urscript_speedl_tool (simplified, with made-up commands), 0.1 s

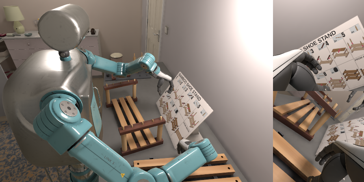R 228 699 468, 0 100 0, -9 0 100, 43, tips 15 18 124, 21 76 125, 4 76 125. L 169 517 767, 6 99 -15, -92 0 -39, 44, tips 15 -17 124, 21 -76 125, 4 -76 125. Base. Camera 767, 0 55 83, 100 0 0

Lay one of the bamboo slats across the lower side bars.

right: speedl(in_tool([0.000, 0.000, 0.060, 0.04, 0.07, 0.00]), a=5)
right: rq_move(141)
right: set_thumb([0.000, 0.000, 0.000])
right: set_index([0.000, 0.000, 0.000])
right: set_middle([0.000, 0.000, 0.000])
left: speedl(in_tool([0.000, 0.000, 0.000, 0.00, 0.00, 0.00]), a=5)
left: rq_move(138)
left: set_thumb([0.000, 0.000, 0.000])
left: set_index([0.000, 0.000, 0.000])
left: set_middle([0.000, 0.000, 0.000])
set_base([0.000, 0.000, 0.00])
